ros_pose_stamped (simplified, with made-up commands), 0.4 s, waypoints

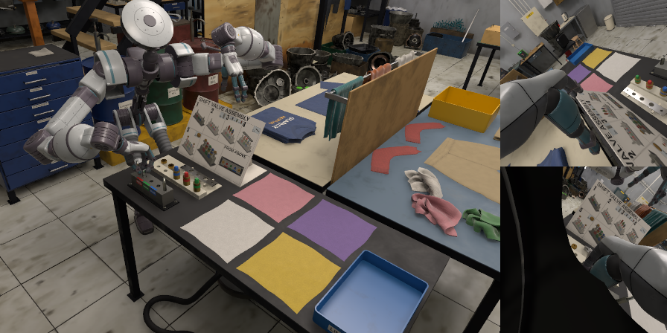R 680 -255 101, 0 10 -99, -28 95 10, 3, tips 22 50 152, 30 71 153, 6 77 154. L 637 193 344, 0 0 -100, -100 0 0, 119, tips 22 14 152, 30 -130 154, 6 -130 154. Base. Camera 1962 -606 941, -69 48 -53, 54 84 5
right_pose: {position: {x: 0.6802, y: -0.2547, z: 0.1007}, orientation: {x: -0.143, y: 0.988, z: 0.052, w: 0.009}}
right_gripper: {position: 0.0034}
right_thumb: {thumb_x: 0.0222, thumb_y: 0.0503, thumb_z: 0.1521}
right_index: {index_x: 0.0298, index_y: 0.0712, index_z: 0.1531}
right_middle: {middle_x: 0.0060, middle_y: 0.0771, middle_z: 0.1540}
left_pose: {position: {x: 0.6368, y: 0.1925, z: 0.3435}, orientation: {x: 0.707, y: -0.707, z: 0.000, w: 0.000}}
left_gripper: {position: 0.1190}
left_thumb: {thumb_x: 0.0215, thumb_y: 0.0137, thumb_z: 0.1519}
left_index: {index_x: 0.0299, index_y: -0.1296, index_z: 0.1536}
left_middle: {middle_x: 0.0058, middle_y: -0.1301, middle_z: 0.1545}
base: {forward: 0.0000, left: 0.0000, turn_left: 0.000}

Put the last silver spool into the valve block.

right_pose: {position: {x: 0.6802, y: -0.2547, z: 0.0922}, orientation: {x: -0.143, y: 0.988, z: 0.052, w: 0.009}}
right_gripper: {position: 0.0000}
right_thumb: {thumb_x: 0.0223, thumb_y: 0.0567, thumb_z: 0.1501}
right_index: {index_x: 0.0292, index_y: 0.0697, index_z: 0.1531}
right_middle: {middle_x: 0.0065, middle_y: 0.0712, middle_z: 0.1519}
left_pose: {position: {x: 0.6369, y: 0.1925, z: 0.3436}, orientation: {x: 0.707, y: -0.707, z: 0.000, w: 0.000}}
